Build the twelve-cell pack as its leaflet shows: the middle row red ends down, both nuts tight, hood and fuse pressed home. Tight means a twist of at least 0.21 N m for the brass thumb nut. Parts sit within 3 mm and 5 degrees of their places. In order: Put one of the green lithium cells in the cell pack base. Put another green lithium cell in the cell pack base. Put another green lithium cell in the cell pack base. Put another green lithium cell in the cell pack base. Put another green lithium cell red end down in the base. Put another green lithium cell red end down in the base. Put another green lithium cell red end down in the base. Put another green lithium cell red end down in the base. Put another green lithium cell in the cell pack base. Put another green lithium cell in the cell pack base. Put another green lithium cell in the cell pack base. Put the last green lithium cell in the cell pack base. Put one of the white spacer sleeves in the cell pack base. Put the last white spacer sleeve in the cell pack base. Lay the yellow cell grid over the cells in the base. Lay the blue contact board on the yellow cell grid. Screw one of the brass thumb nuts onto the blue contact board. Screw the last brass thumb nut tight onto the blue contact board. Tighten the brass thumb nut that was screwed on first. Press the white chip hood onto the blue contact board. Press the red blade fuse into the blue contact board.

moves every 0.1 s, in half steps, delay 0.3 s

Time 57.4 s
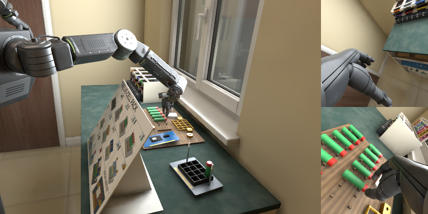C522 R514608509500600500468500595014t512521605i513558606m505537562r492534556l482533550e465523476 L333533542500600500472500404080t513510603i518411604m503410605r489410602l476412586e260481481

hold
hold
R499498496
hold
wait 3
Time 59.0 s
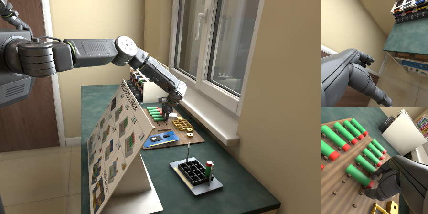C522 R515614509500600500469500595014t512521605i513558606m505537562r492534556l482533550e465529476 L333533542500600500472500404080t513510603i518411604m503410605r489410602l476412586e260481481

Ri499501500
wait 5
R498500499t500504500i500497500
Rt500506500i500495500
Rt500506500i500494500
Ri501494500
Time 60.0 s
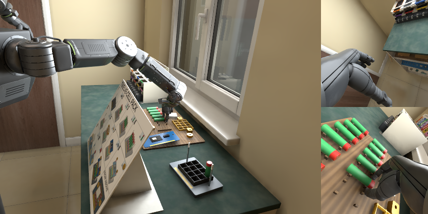C522 R515615509500600500469500595014t512521605i512558605m505537562r492534556l482533550e465529476 L333533542500600500472500404080t513510603i518411604m503410605r489410602l476412586e260481481

Rt501501499i501494500
Rt501506499i501496499
Rt501507498i501496498m500500498r500500498l500500499
Rt501508498i501495498l500500498
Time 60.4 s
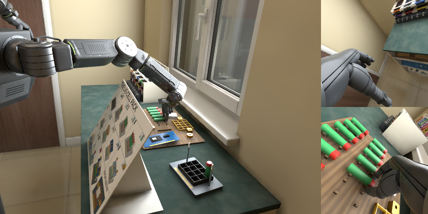C522 R515615509500600500469500595007t512525605i513553606m505537562r492534556l482533550e465530476 L333533542500600500472500404080t513510603i518411604m503410605r489410602l476412586e260481481

Rm500500497r500500498
Rr500500498l500500498
hold
hold
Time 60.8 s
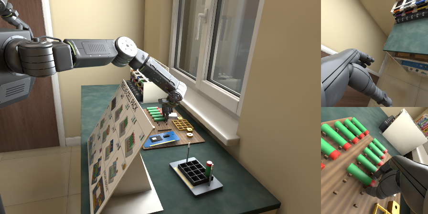C522 R515615509500600500469500595007t512525605i513552606m505537561r492534554l482533549e465530476 L333533542500600500472500404080t513510603i518411604m503410605r489410602l476412586e260481481

R498496499
hold
R498494499
R496490499
R494486498
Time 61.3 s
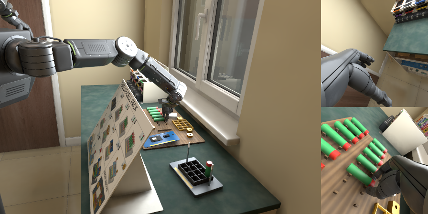C522 R515615509500600500469500595006t512525605i513552606m505537559r492534552l482533547e465530476 L333533542500600500472500404080t513510603i518411604m503410605r489410602l476412586e260481481

R493480496
R491474495
R487468494
R481464493
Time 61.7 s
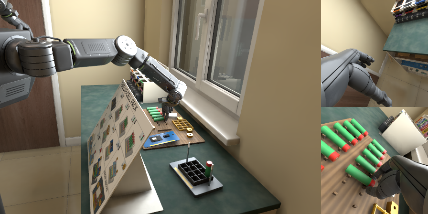C522 R515614509500600500469500595006t512526605i513552606m505537559r492534552l482533547e465529476 L333533542500600500472500404080t513510603i518411604m503410605r489410602l476412586e260481481

R477464492
R474464490
R470468489
R466472488
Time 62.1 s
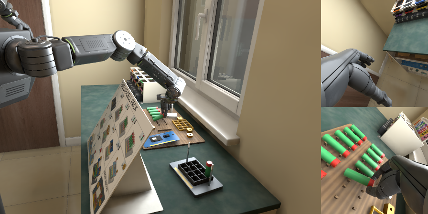C522 R513609508500600500469500595006t512526605i513552606m505537559r492534552l482533547e463524478 L333533542500600500472500404080t513510603i518411604m503410605r489410602l476412586e260481481

R468474489499500502500
R477476492497506510500
R489476495495512517500e504486493
R497472497495518526500
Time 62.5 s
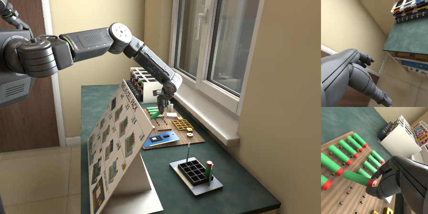C522 R508604507500600500469500595006t512526605i513552606m505537559r492534552l482533547e459518480 L333533542500600500472500404080t513510603i518411604m503410605r489410602l476412586e260481481

R502470499493522531500
R502470499493522531500
R502476499494520527500
R501484498
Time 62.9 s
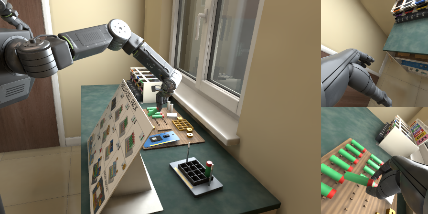C522 R506601506493600498475500597006t512526605i513552606m505537559r492534552l482533547e459514480 L333533542500600500472500404080t513510603i518411604m503410605r489410602l476412586e260481481

R501490498
hold
hold
hold
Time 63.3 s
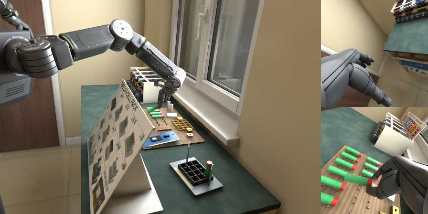C522 R506597506478597497485500599006t512526605i513552606m505537559r492534552l482533547e461514478 L333533542500600500472500404080t513510603i518411604m503410605r489410602l476412586e260481481

hold
hold
Rt501506499i500495499r499501500
hold
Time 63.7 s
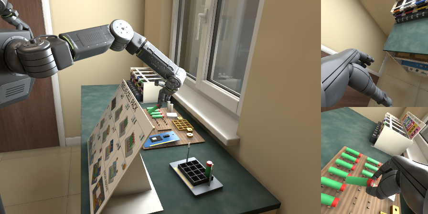C522 R506597506476597497486500599006t512526605i513552606m505537559r492534552l482533547e461514477 L333533542500600500472500404080t513510603i518411604m503410605r489410602l476412586e260481481

Rt501505499
hold
hold
R504474480502506494500t501508498i501491497m500500499
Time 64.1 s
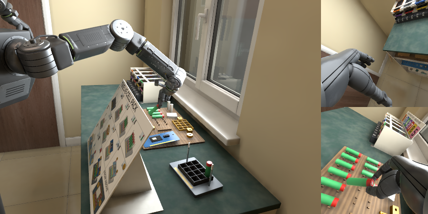C522 R506597506476597497486500599006t513526605i513552606m505537559r491534552l482533547e461514477 L333533542500600500472500404080t513510603i518411604m503410605r489410602l476412586e260481481

R512450458501512488500m500500498r500500498l501501499e494440486
R522432429501518482500t501509498m500500498l501501498e494410469
R531430407501520475500m500500498e496408462
R536440390501522473500m500500498r500501498
